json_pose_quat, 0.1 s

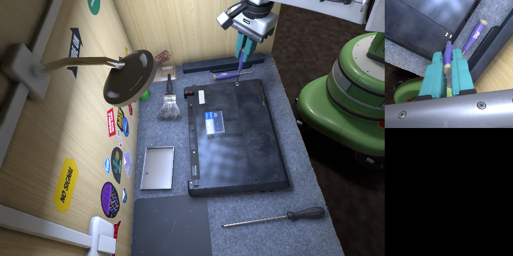R 650 -312 900, 7 -11 -99, -7 -99 10, 13. Camera 1089 -46 1353, -34 -42 -84, -65 75 -11
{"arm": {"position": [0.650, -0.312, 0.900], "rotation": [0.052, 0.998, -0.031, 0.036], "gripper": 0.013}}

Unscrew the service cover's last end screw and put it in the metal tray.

{"arm": {"position": [0.651, -0.310, 0.897], "rotation": [0.056, 0.970, 0.234, 0.023], "gripper": 0.004}}
